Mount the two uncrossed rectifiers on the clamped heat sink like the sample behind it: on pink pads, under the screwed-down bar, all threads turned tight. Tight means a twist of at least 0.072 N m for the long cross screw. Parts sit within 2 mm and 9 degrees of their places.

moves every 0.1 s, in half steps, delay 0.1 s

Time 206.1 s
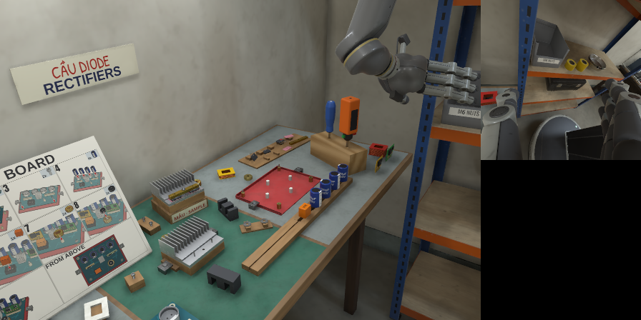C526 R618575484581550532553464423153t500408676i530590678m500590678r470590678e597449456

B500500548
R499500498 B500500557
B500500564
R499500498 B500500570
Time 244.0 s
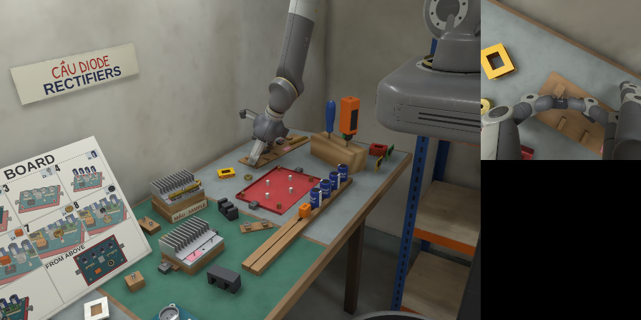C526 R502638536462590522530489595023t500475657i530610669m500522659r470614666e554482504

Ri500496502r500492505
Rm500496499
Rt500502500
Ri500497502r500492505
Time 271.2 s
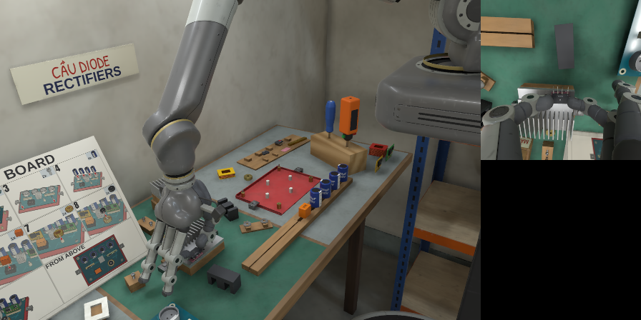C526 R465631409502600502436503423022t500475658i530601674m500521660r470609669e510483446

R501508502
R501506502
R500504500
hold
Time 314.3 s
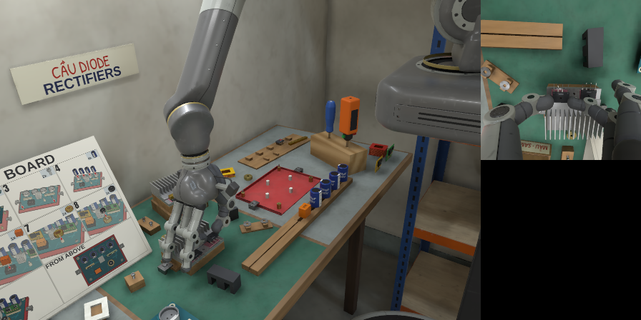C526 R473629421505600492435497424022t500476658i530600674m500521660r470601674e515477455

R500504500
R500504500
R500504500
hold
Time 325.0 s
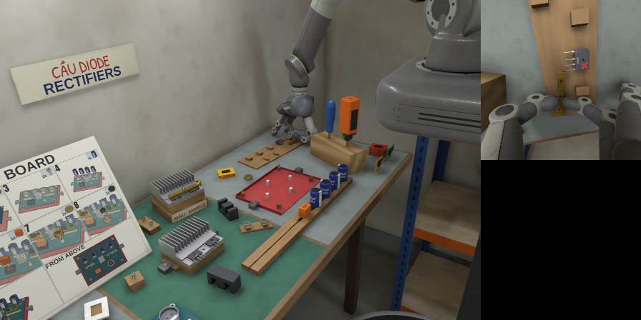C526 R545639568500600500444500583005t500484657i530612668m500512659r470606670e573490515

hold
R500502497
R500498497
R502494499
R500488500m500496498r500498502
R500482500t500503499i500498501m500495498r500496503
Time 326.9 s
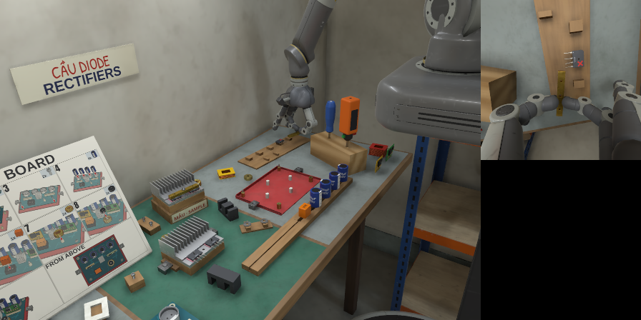C526 R545630568500600500444500583005t500484658i530604673m500512660r470595676e574484514

R460488462500488500500i500500499
R445494448500484500500
R437498437500482500500i500497501
R428500431500480500500i500494503
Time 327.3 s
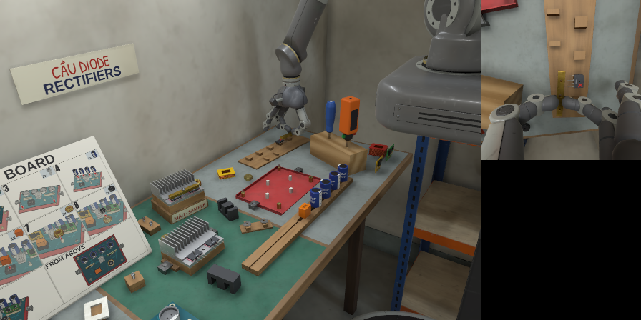C526 R535628558500600500435500576005t500484658i530604672m500512660r470595676e570479510

R429502433499480498500i500493504
R437506440499482498500
R453516455498486501500i500496502
R473530473498490501500
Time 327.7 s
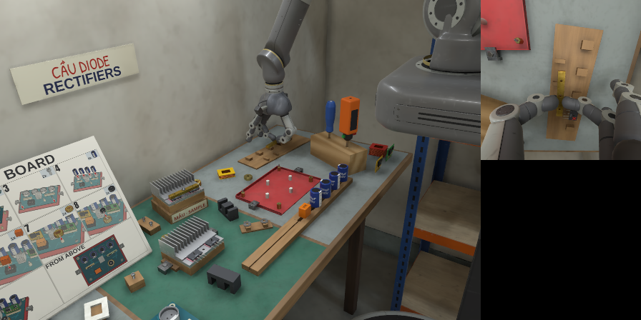C526 R520629545500600500425500566005t500484658i530598675m500512660r470595676e559477505

R488534487
R495526496
R499516498i500498500
R500510500
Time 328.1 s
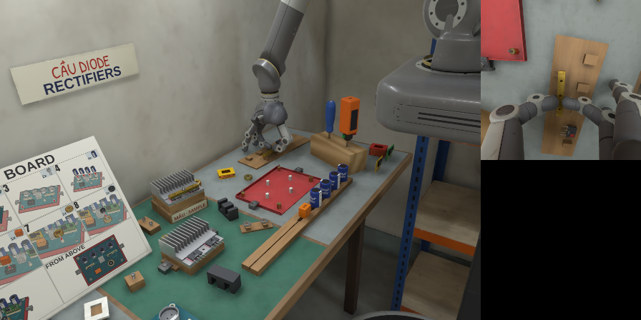C526 R518635542500600499423501564005t500484658i530596676m500512660r470595676e555482505

R501506502501500502500
hold
hold
hold
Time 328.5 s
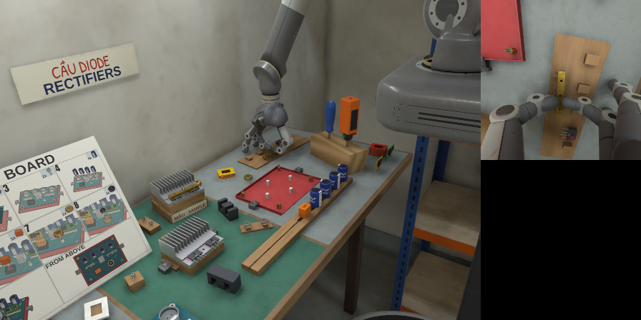C526 R518636542500600500423500564005t500484658i530594676m500512660r470595676e555483506

Rt500503498m500496498
Rt500501499m500499499
Rt500499500m500501500
Rt500497500m500502500
Rt500496500m500504500
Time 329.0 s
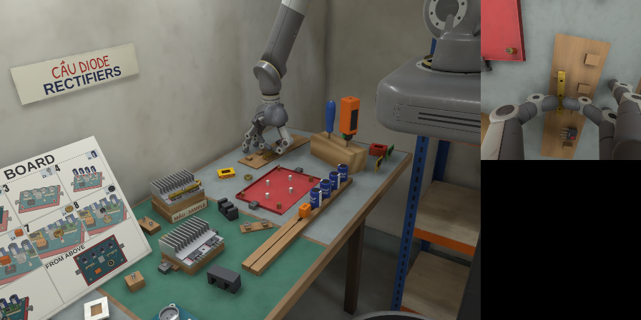C526 R518636542500600500423500564006t500484658i530594676m500513660r470595676e555483506

Rt500491500i500512495m500510500r500511495
Rt500492500i500517491m500510500r500517491
Ri500520489r500521488
Ri500516489r500518488
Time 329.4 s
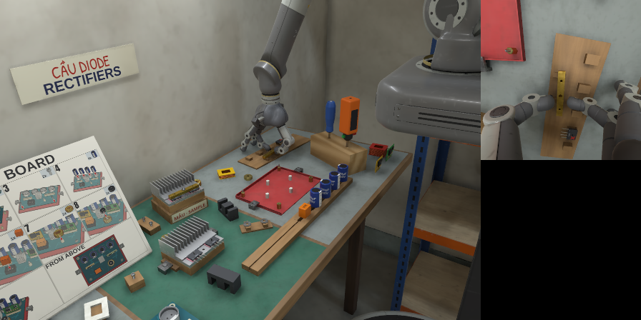C526 R518636542500600500423500564023t500476658i530607670m500522660r470607670e555483506

Rt500498500i500513490r500513490
Ri500505495
Ri500505496r500504497
Ri500505496r500504496
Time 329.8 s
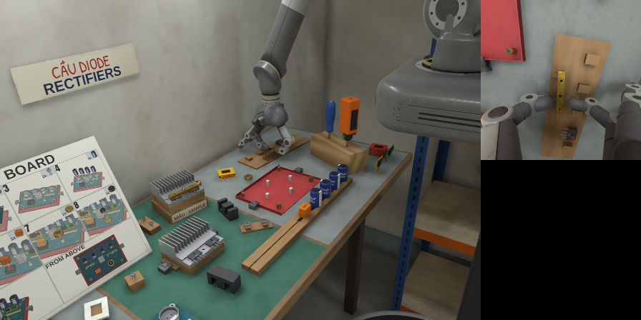C526 R518636542500600500423500564027t500474657i530618663m500524660r470621660e555483506

Rr500503497
Ri500505496
hold
R500496500
R500490500i500503497
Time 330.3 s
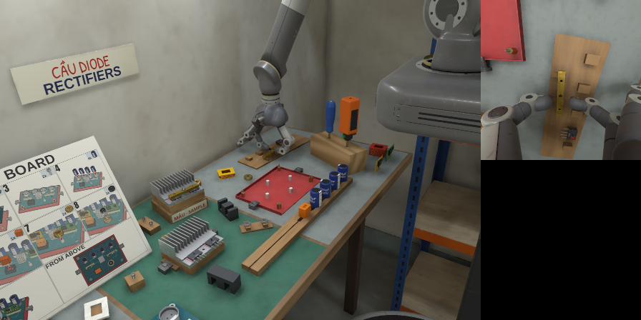C526 R518636542500600500423500564027t500474658i530622659m500524660r470624657e555483506

R500484500
R500474500500498500500
R499468498500496500500
R499470498500488500500
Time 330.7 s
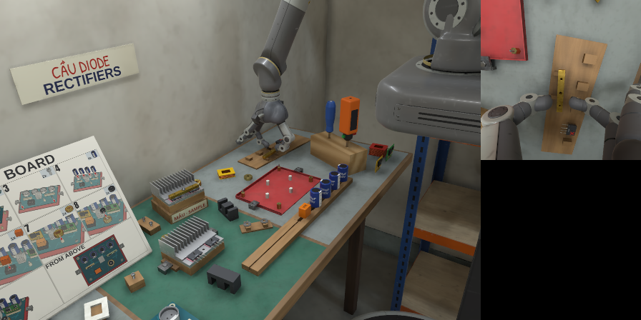C526 R518632542500600500423500563027t500474658i530622659m500524660r470624657e556480505

R500478500500478500500
R500488500499470498500
R500492500499466498500
R497494500500466500500
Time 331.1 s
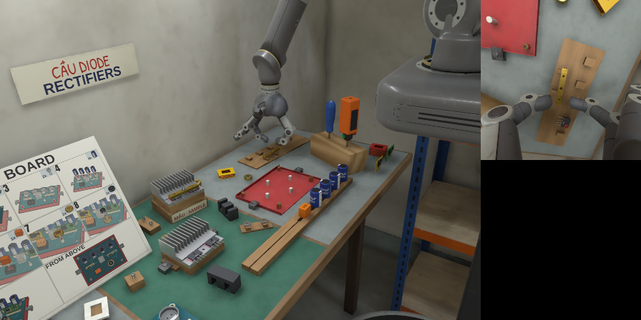C526 R518628542500600500414500551027t500474658i530622659m500524660r470624657e558477504

R499494498500464500500
R499494498500464500500
R499494498500464500500
R499494498500464500500
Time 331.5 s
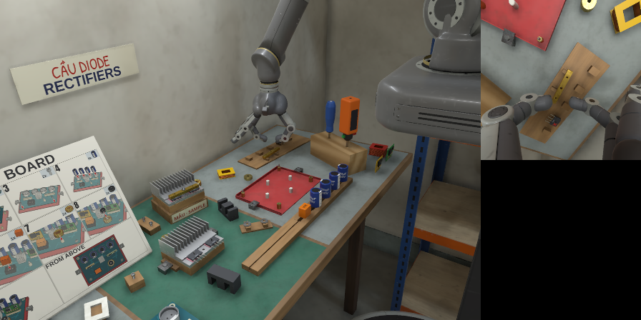C526 R517626542500600500403500525027t500474658i530622659m500524660r470624657e561476505

R497494500500464500500
R500496500500464500500
R499496498500464500500
R499494498502464499500
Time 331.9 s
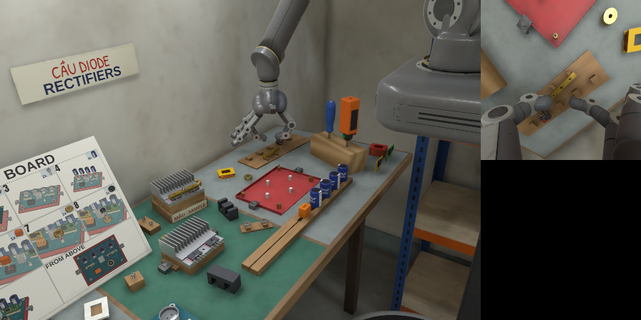C526 R517625541500600500400500497027t500474658i530622659m500524660r470624657e563476506

R497494500502464499500
R497494500500466500500
R500494500500466500500e519504509
R500494500500464500500
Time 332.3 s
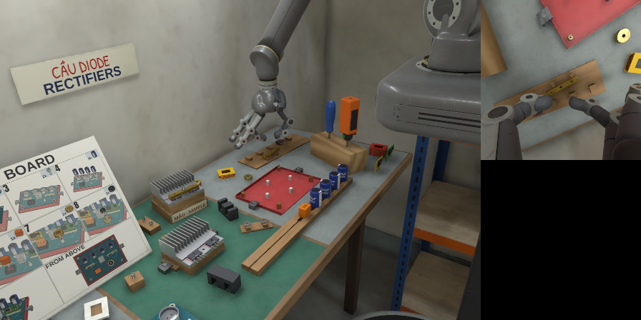C526 R517624541501600500405501469027t500474658i530622659m500524660r470624657e565476507

R499494498500464500500
R498494497500464500500
R499496498500466500500
R500496500500470500500
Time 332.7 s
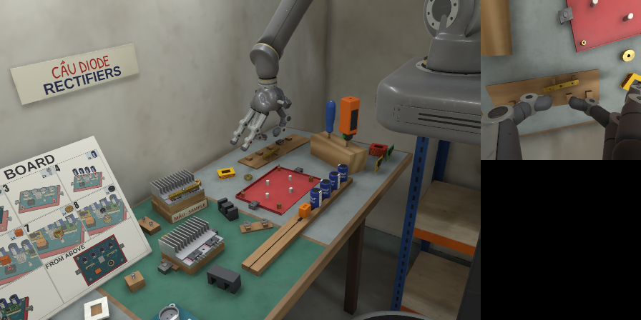C526 R516622541501600501417501444027t500474658i530622659m500524660r470624657e568476508

R499496498499474498500
R499496498500478500500
R499498498500482500500
R500498500500488500500
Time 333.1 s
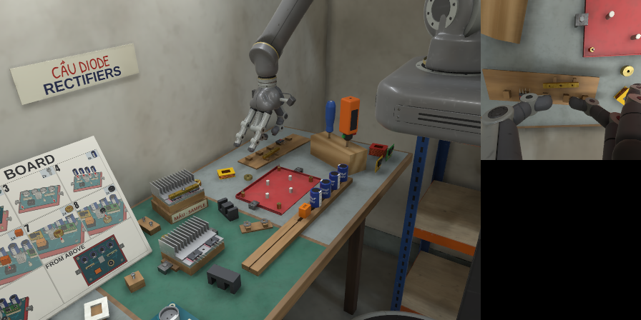C526 R516622541501600501429501429027t500474658i530622659m500524660r470624657e570476509

hold
R500500500500498500500
hold
hold
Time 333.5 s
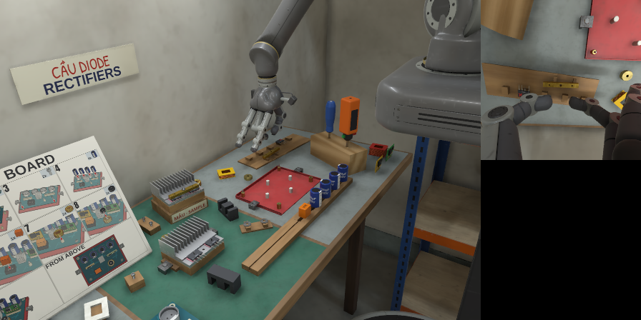C526 R516621541501600501435501424027t500474658i530622659m500524660r470624657e570476509

R500506500t500496500m500504500
R500512500t500489502m500513503
R500516500t500486510m500521516
R500516500t500476518m500523517
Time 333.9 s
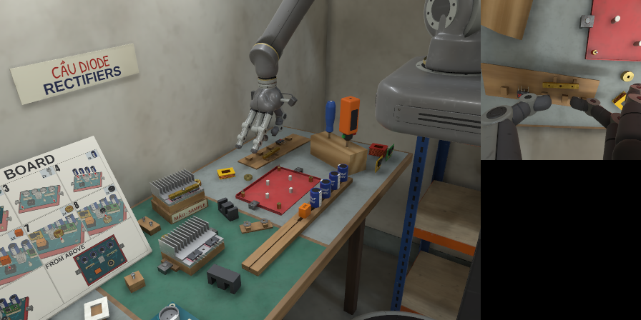C526 R516622541501600501435501424031t500472658i530622659m500526660r470624657e570477509

R500514500t500473515m500524512
R500508500
R500504500
hold
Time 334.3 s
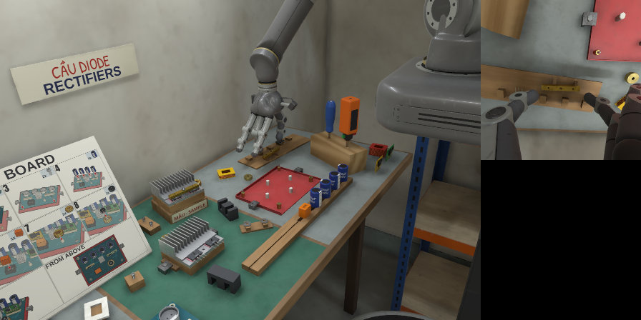C526 R516626541501600501435501424091t500442676i530622659m500557678r470624657e569479510

Rt500500499
hold
hold
R502504499
R502512499
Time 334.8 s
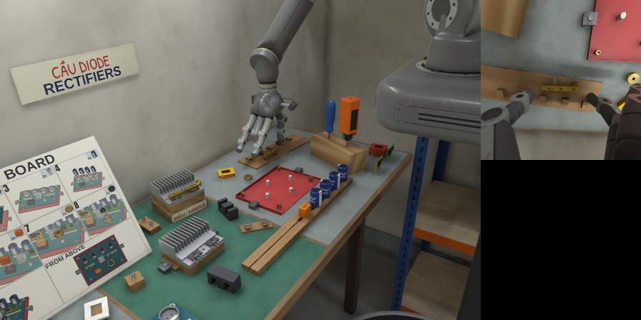C526 R516626541501600501435501424098t500439676i530622659m500559678r470624657e569479510

R500522497
R502528499500498500500
R502528499
R502522499
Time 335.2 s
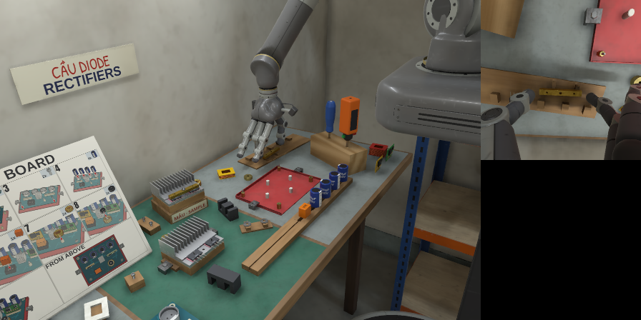C526 R517631540501600501436501423098t500439676i530622659m500559678r470624657e568482511

R502514499
R500508500
hold
hold
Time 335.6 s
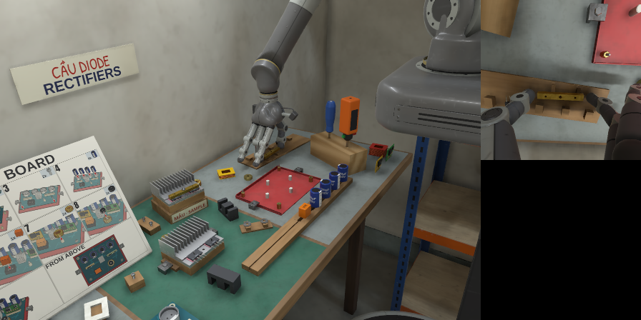C526 R517634540501600501436501423098t500439676i530622659m500559678r470624657e567485512

hold
Rt500504500i500502498m500495500
Rt500511500m500488500
Rt500503500i500502498m500495500r500499501
Ri500503497m500498500r500501500
Rm500496500
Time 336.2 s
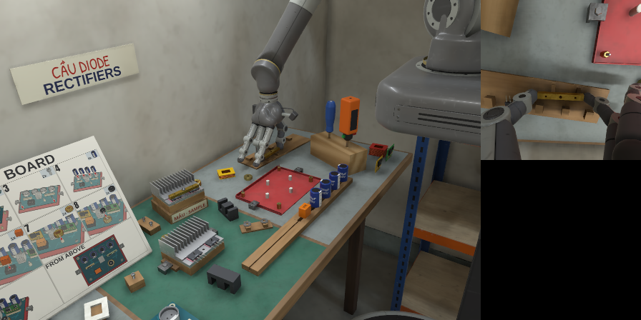C526 R517634540501600501436501423087t500444676i530621660m500553678r470624657e567485512

Rt500503500i500501499m500489500r500496504
Rt500509500i500496503m500483499r500492507
Ri500493506r500490508
Rt500512499i500493506m500485498r500491507
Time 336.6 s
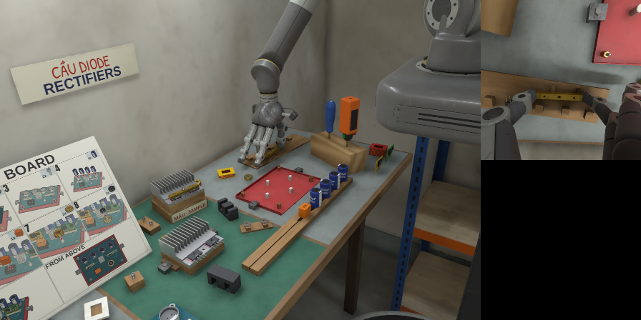C526 R517634540501600501436501423084t500442676i530619662m500549678r470621660e567485512

Ri500495504m500485498r500492506
Ri500495503r500492505
Ri500497502m500484498r500493505
Ri500498501r500494504
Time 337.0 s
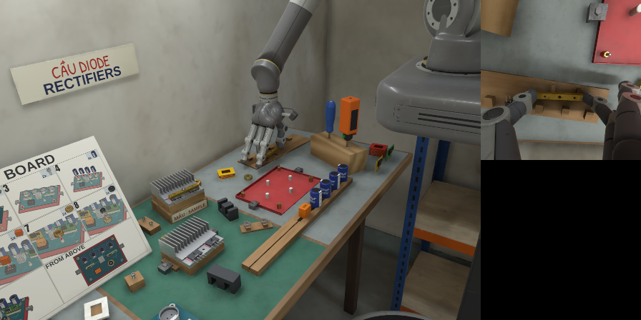C526 R517634540501600501436501423083t500444676i530609670m500550678r470609669e567485512

Ri500496503r500495503
Rr500499500
R500498500i500497502r500499500
R500496500i500501499r500498501
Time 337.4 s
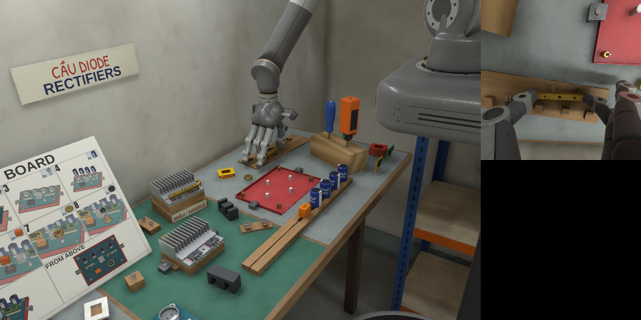C526 R517634540501600501436501423083t500444676i530606672m500550678r470604672e567485512

R500494500r500495503
R500490500
R500484500
R502480499
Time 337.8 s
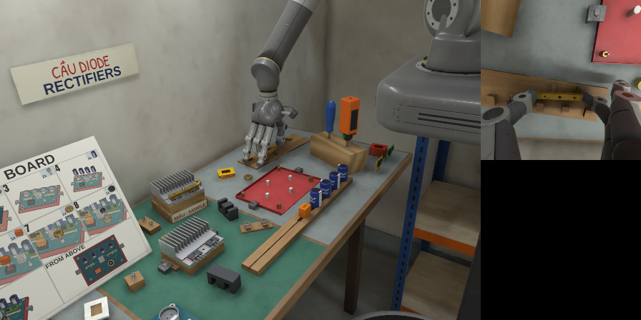C526 R517632540501600501436501423083t500444676i530603674m500550678r470600675e567484511

R500472497
R499462496
R497452482
R495450462
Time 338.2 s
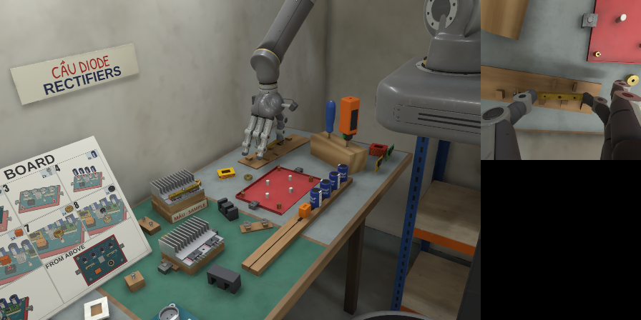C526 R517625540500600501436501423083t500444676i530603674m500550678r470600675e569479510

R489464437
R485482415
R482494404
R483496401
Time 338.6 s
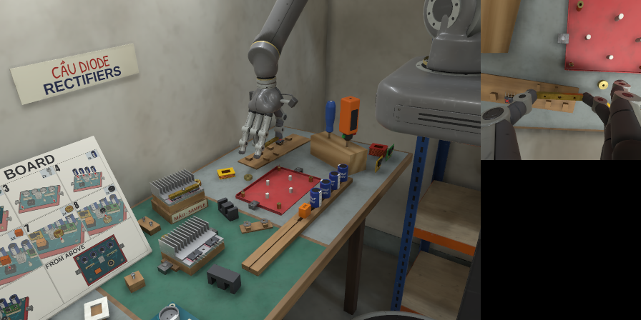C526 R514618524500600501436501423083t500444676i530602674m500550678r470600675e566469503

R483498401
R480498401
R477498403e456482460
R475498404e457484457
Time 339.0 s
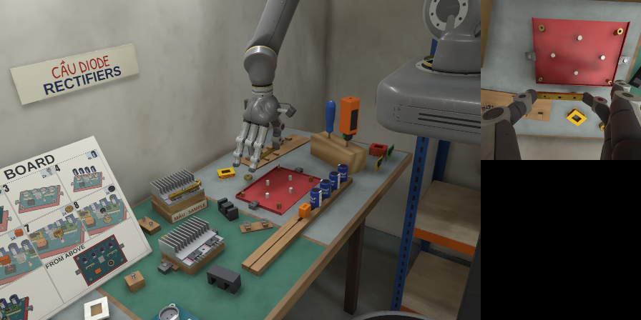C526 R510618502500600501436501423083t500444676i530602674m500550678r470600675e557462494

R474498403e453486452
R472498404e452486448
R467498407e452492448
R466498406e454496447
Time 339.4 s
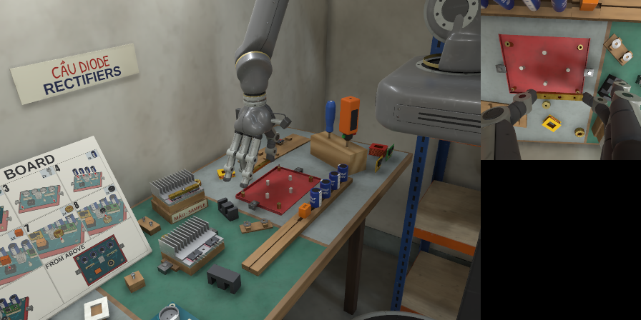C526 R503618481501600501436501423083t500444676i530602674m500550678r470600675e546459483

R465498407e457498447
R462498407e458500446
R459498409e460502448
R457498410e464506450
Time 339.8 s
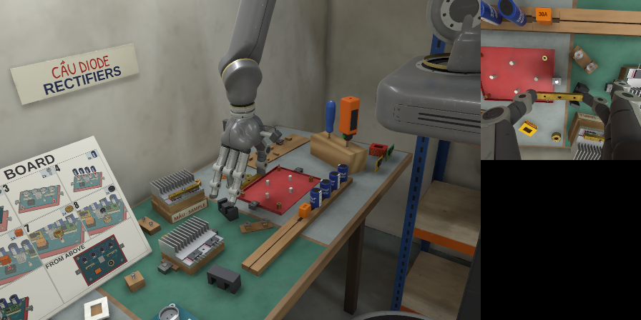C526 R495617460501600501436501423083t500444676i530602674m500550678r470600675e536458470

R455498411e465508451
R454498412e466510453
R452498414e467514455
R450498415500498500500
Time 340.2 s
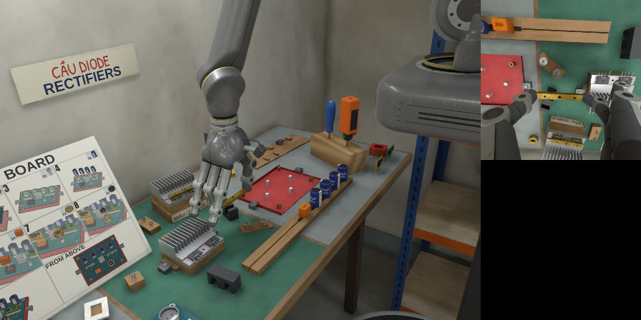C526 R485617441501600501436501423083t500444676i530602674m500550678r470600675e528460459

R449496416
R450498420
R455502429
R464506440
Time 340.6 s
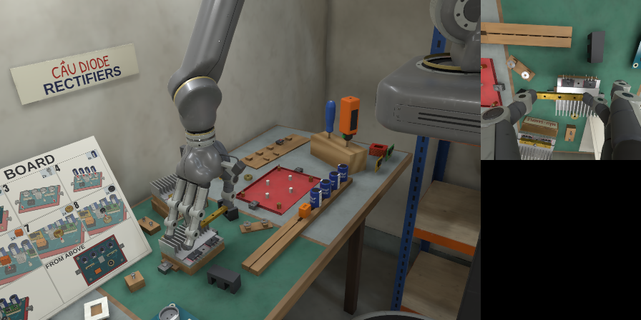C526 R474616422501600501437502423083t500444676i530602674m500550678r470600675e521464449

R475518462
R485528479
R494526492
R499516498
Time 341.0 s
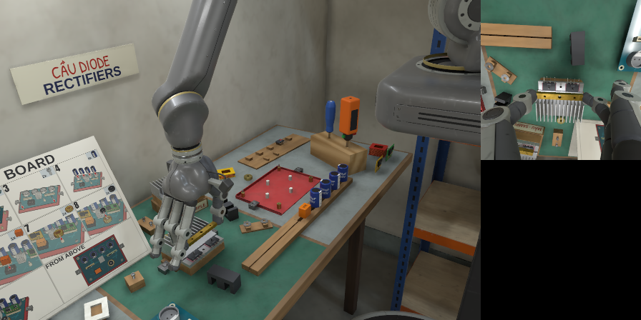C526 R469621415501600501437502423083t500444676i530602674m500550678r470600675e516469443

R500506500
hold
hold
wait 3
R500504500
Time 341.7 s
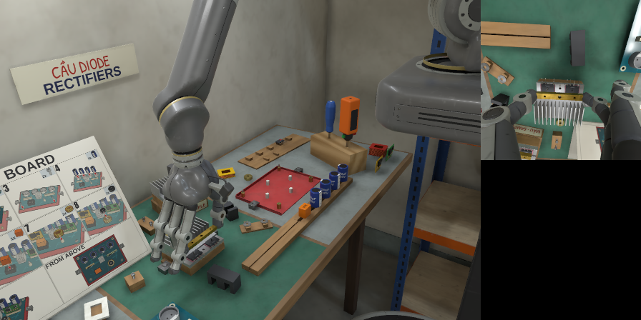C526 R469623415501600501437501423083t500444676i530602674m500550678r470600675e515471442

R500510500500498500500
R500514500
R501514502
R501512502
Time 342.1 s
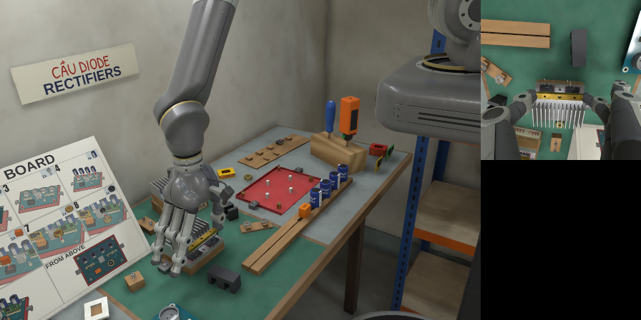C526 R469625414501600501437501422083t500444676i530602674m500550678r470600675e514472442

R500510500
R500506500
R500504500
R502504499
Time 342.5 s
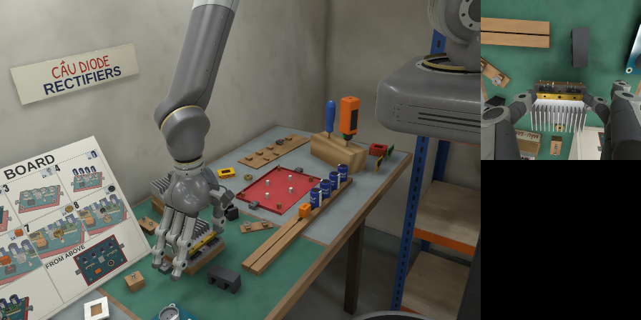C526 R469627415501600501437501422083t500444676i530602674m500550678r470600675e513474442

R502504499
hold
hold
R501500502
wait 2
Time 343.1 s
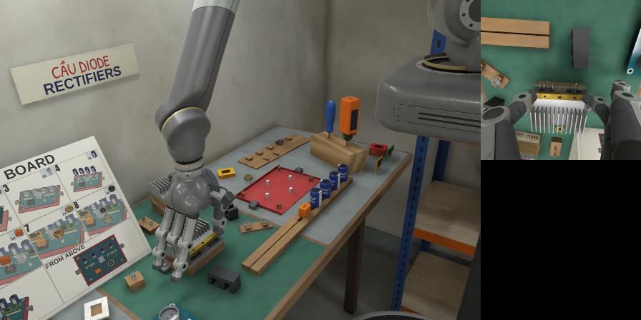C526 R469628414501600501437501422083t500444676i530602674m500550678r470600675e513474442

R500502500
hold
R500502500
R500502500
R500502500
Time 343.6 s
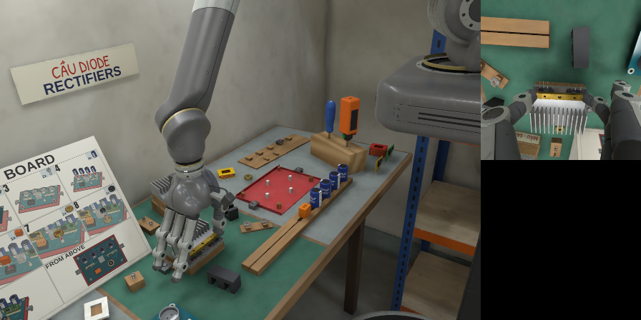C526 R469628415501600501437501422083t500444676i530602674m500549678r470600675e512475442

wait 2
Rt500505500i500503498m500492499
Rt500501500i500501500m500500501
Rt500499500m500502500
R500502500t500497500m500503500
Rt500496500i500501500m500504500
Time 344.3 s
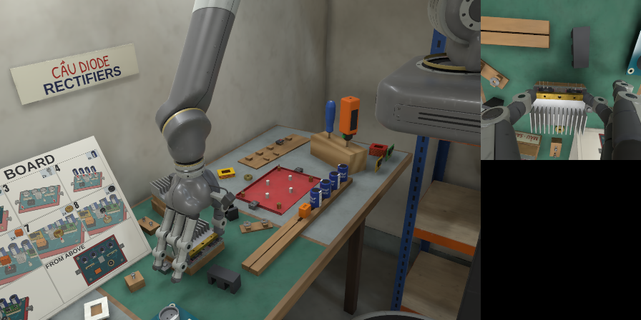C526 R469628415500600501437501422086t500442676i530602674m500551678r470600675e513475442

Rt500493500i500506496m500510500r500507496
Ri500512492m500512500r500514491
Rt500498500i500516488m500507500r500514491
Ri500514490m500502500r500513490
